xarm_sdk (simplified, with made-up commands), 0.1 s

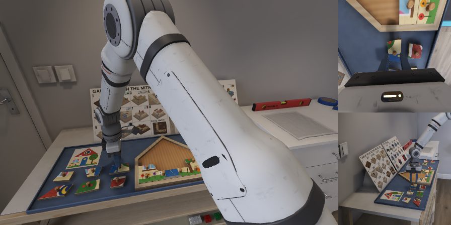R 547 293 60, 1 0 -100, -100 -8 -1, 30. Camera 22 165 548, 87 -15 -47, -17 -98 -1
arm.set_servo_cartesian([546.8, 292.8, 60.5, -179.7, -0.3, -85.6])
arm.set_gripper_position(229)

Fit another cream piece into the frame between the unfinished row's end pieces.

arm.set_servo_cartesian([547.0, 292.9, 57.6, -179.6, -0.2, -85.6])
